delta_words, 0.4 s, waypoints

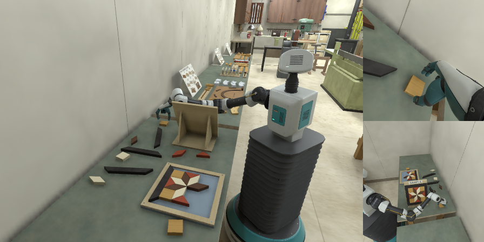R -125 689 1485, 0 100 0, -96 0 27, 67, tips 15 6 125, 23 88 126, 6 88 125, -10 40 66, -22 39 60. Base. Camera 745, 1 43 90, 100 -1 0

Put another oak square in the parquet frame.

R left 1 down 34 tipaway 0 open 1t500499500i500501500m500500500r500500500l500500499 B500500499
